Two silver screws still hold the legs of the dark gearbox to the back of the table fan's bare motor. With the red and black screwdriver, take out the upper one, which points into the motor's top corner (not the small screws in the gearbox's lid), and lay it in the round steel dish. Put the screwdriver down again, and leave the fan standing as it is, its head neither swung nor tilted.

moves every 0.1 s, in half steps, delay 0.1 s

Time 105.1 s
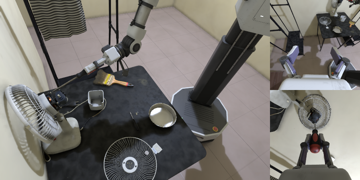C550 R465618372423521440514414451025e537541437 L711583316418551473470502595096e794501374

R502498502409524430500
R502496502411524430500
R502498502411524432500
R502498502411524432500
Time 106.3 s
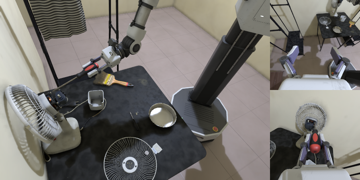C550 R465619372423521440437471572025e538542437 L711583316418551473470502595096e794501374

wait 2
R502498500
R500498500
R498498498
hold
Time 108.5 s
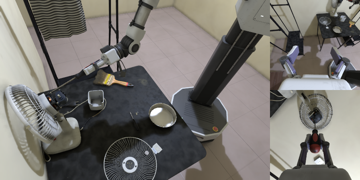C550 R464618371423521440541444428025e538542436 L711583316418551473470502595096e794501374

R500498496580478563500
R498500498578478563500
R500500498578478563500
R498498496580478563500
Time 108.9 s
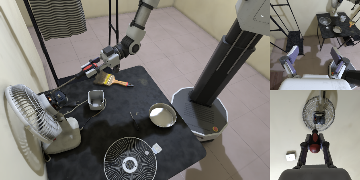C550 R464619371422520440562511423025e538542435 L711583316418551473470502595096e794501374

R498498496580478563500
R498498496580478561500
R498500498580478563500
R498500498580478563500
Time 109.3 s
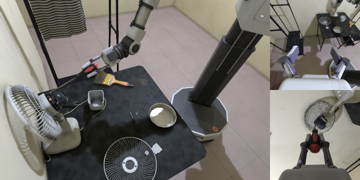C550 R465618371422521441553573457025e538542435 L711583317418551473470502595096e794501374

R498502498578478563500
R498500498580478563500
R498498498580478561500
R498500500578478561500
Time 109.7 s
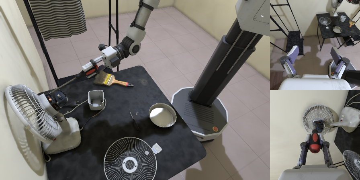C550 R465619371422521440517598512025e538543435 L711583316418551473470502595096e794501374

R498502500578478563500
R498500498580478563500
R496500500580478563500
R496498500563482548500
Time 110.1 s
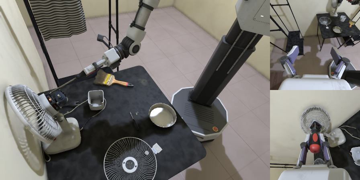C550 R465619371422521441473574561025e538543435 L711583317418551473470502595096e794501374

R496498498535490527500
hold
hold
hold
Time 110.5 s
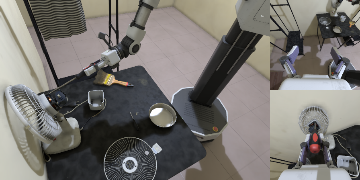C550 R465619371423521440458553573025e538543435 L711583317418551473470502595096e794501374

R507498505
R513496509494502497500
R511494509465510473500
R507494505433518448500
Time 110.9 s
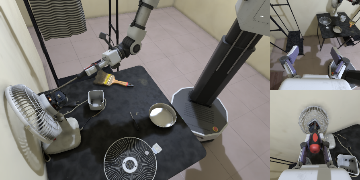C550 R466619371422521440460557572025e538542436 L711583316418551473470502595096e794501374

R503496506413522434500
R504496502411524432500
R504496500411524432500
R502494500411524430500
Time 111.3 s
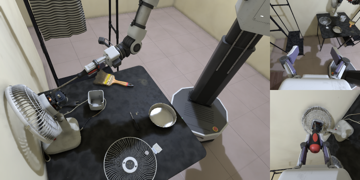C550 R466618372422521440504596528025e538541437 L711583317418551473470502595096e794501374

R500496504411522430500
R502494504411524430500
R502494504411524430500
R502494502411524430500
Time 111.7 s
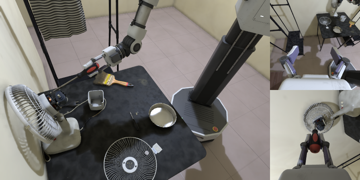C550 R466618372422521440549580465025e537541437 L711583316418551473470502595096e794501374

R500496502411524430500
R502498502411524432500
R502496502411524432500
R502498504409524430500
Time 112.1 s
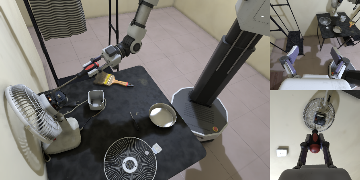C550 R466618372422521440563514423025e537541437 L711583316418551473470502595096e794501374

R502498504409524430500
R500496504411524430500
R500498504411522432500
R500498504411522432500
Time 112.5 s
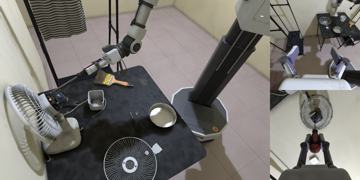C550 R466618372423521440538440430025e537541438 L711583316418551473470502595096e794501374

R502496502411524430500
R502498502411524430500
R502498502411524430500
R504498502411524432500
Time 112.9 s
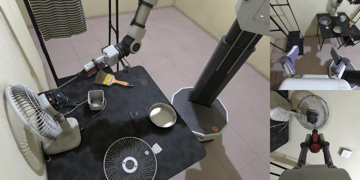C550 R466619372423521440489403480025e537541438 L711583316418551473470502595096e794501374

R502496502411524430500
R504500502409524430500
R502496502411524430500
R504496502415524434500
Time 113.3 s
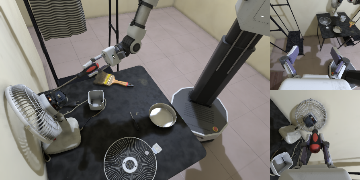C550 R466619372423521440447427543025e537541438 L711583316418551473470502595096e794501374

R502498502435518450500
R504498502455512466500
R504498500478506484500
R502498502491502495500
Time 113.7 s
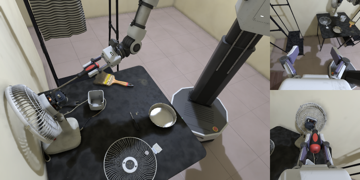C550 R466619372423521440437470571025e537542437 L711583316418551473470502595096e794501374

hold
R502496504500500500500
R502494502
hold
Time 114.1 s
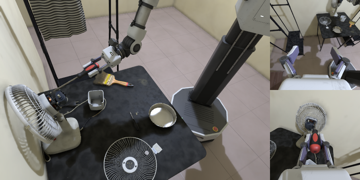C550 R466619372423521440437472572025e537542437 L711583316418551473470502595096e794501374

hold
R500498500
R498498500
R498498498
hold
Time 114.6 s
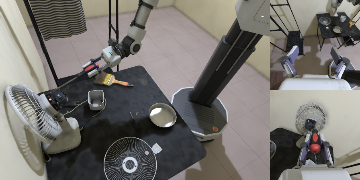C550 R465619372423521440437471572025e538542437 L711583316418551473470502595096e794501374

R500496500
R498496500515496513500
R498496500546488536500
R496498502570480556500
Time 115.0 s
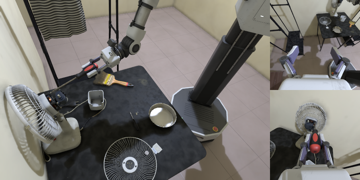C550 R465619371423521440437468570025e538542436 L711583316418551473470502595096e794501374

R496496500578478561500
R498498498578480563500
R498498498578480563500
R496498500578478563500
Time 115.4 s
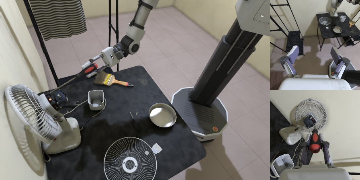C550 R464619371423521440453418532025e538543436 L711583317418551473470502595096e794501374

R496496498580478563500
R496496498580478563500
R498498498578480563500
R498496498580478563500
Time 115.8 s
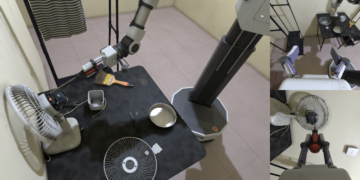C550 R464619371423521440493403475025e538542436 L711583317418551473470502595096e794501374

R498496498580478563500
R496498498578478563500
R498498498578478563500
R498498498578478563500
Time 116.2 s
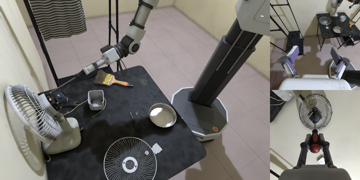C550 R464618371423521440537438431025e538542436 L711583316418551473470502595096e794501374

R498498496580478563500
R498500498578478563500
R500498496580480563500
R498500498578478563500
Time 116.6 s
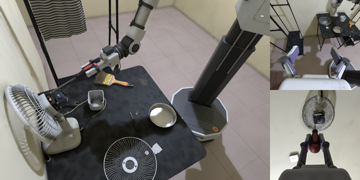C550 R465618371423521440562503421025e538542436 L711583317418551473470502595096e794501374

R496498498578478561500
R498496498580478561500
R500498496580480563500
R498500498578478563500
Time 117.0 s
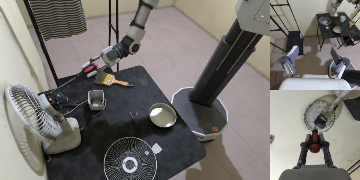C550 R465618371423521440556566451025e538542436 L711583317418551473470502595096e794501374

R498502498578478563500
R496500498580478563500
R496498498580478563500
R496498500578478561500
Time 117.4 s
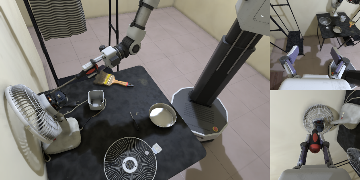C550 R465619371422521440522597505025e538542435 L711583317418551473470502595096e794501374

R496498500578478561500
R496500500578478563500
R496498498580478563500
R498500498563484550500
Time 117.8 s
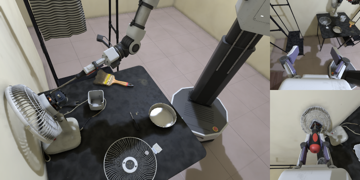C550 R465619371423521440478580556025e538542436 L711583316418551473470502595096e794501374

R498500498533492527500
hold
hold
hold
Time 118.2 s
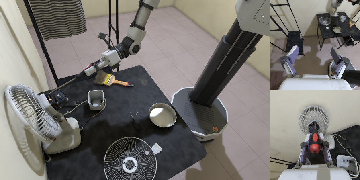C550 R465619371422521440458553574025e538543435 L711583316418551473470502595096e794501374

R507496505
R511494509493502495500
R509496511463508473500
R507494505433518448500
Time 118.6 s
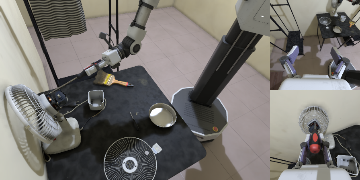C550 R466619371422521440459554573025e538541436 L711583316418551473470502595096e794501374

R504496504413522434500
R504494502411524430500
R502496502411524430500
R502496500411524430500
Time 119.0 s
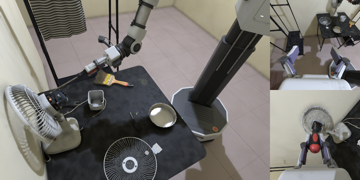C550 R466618372423521440498594535025e537541437 L711583317418551473470502595096e794501374

R502494502411524430500
R502494502411524430500
R502494504411524430500
R502494502411524430500
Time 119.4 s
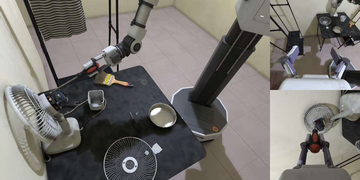C550 R466618372423521440545585472025e537541438 L711583316418551473470502595096e794501374

R502496502411524432500
R502498502411524432500
R502498504409524430500
R500496502411524430500
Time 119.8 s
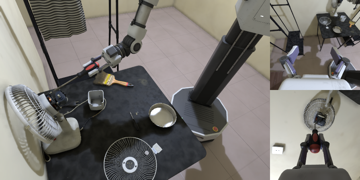C550 R466618372422521440563524426025e537541438 L711583316418551473470502595096e794501374

R500496504411524430500
R502496504411524430500
R502498504409524430500
R502498502411524432500
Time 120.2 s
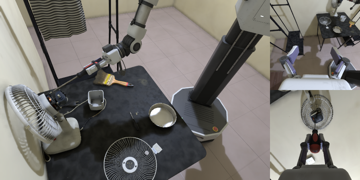C550 R466618372423521440542447426025e537541438 L711583316418551473470502595096e794501374

R502498502411524432500
R502498502411524432500
R502498502409524430500
R500496504411522430500
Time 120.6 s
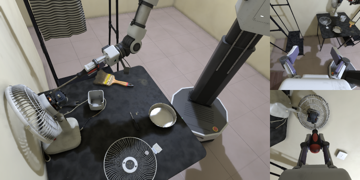C550 R466618372422521440495404472025e537541438 L711583316418551473470502595096e794501374

R504498502409524430500
R502498504411524430500
R504500502411524432500
R502496502415522434500
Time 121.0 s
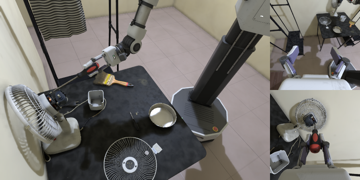C550 R466619372423521440451421536025e537541438 L711583316418551473470502595096e794501374

R502496502435518448500
R502496502457512466500
R502498502478506484500
R502498502491502495500
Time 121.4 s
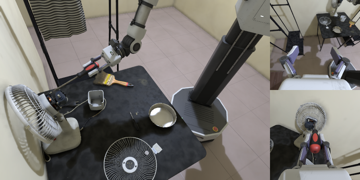C550 R466619372423521440437468570025e537541438 L711583316418551473470502595096e794501374

hold
hold
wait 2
R500498500
R500498498
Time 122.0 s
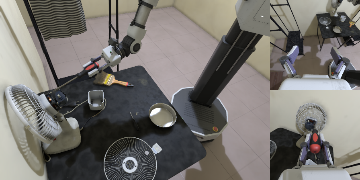C550 R466619372423521440436472572025e537541438 L711583316418551473470502595096e794501374

R500498498
R500496500
R500496498504500504500
R498498500531492525500
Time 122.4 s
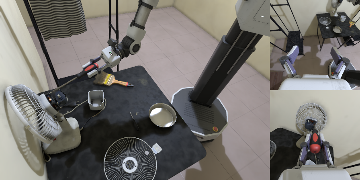C550 R465619372423521440437472572025e538542437 L711583316418551473470502595096e794501374

R498498500559484547500
R498496500576480559500
R498496498578480561500
R498496500580478563500
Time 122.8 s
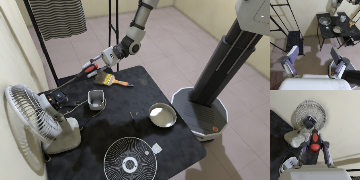C550 R465619371422521440446429545025e538542436 L711583317418551473470502595096e794501374

R498496500580478563500
R498498500578478563500
R498498498578478563500
R498496498580478563500
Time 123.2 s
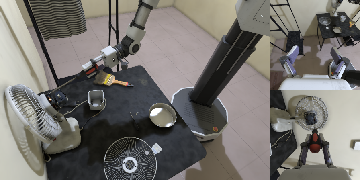C550 R465619371422520440482402490025e538542436 L711583317418551473470502595096e794501374

R496494498580478561500
R498496498580478563500
R498498498578478563500
R498498498578478563500
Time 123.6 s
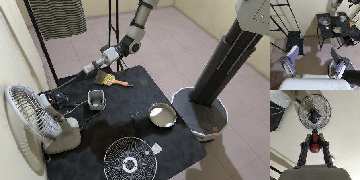C550 R465618371422521440526425439025e538542436 L711583317418551473470502595096e794501374

R498498496578478561500
R498496496580478561500
R498498498580478563500
R498500498578478563500
